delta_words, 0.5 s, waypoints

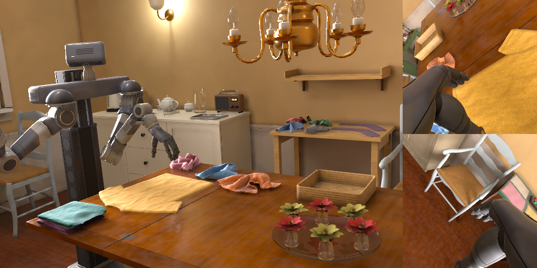R -849 338 1353, 0 100 0, -27 0 -96, 96, tips 15 -12 123, 21 106 124, 4 106 125, -13 107 122, -28 104 102. L -208 450 1800, 0 100 0, -79 0 61, 96, tips 15 12 123, 21 -106 124, 4 -106 125, -13 -107 122, -28 -104 102. Base. Camera 1362, -1 19 98, 100 7 0

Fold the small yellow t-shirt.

R right 22 down 6 away 5 ccw 5 close 3t500508501i500492501m500492500r500492500l500494504 L right 6 down 2 near 1 cw 3 close 3t500493501i500508501m500508500r500508500l500506503 B500500500
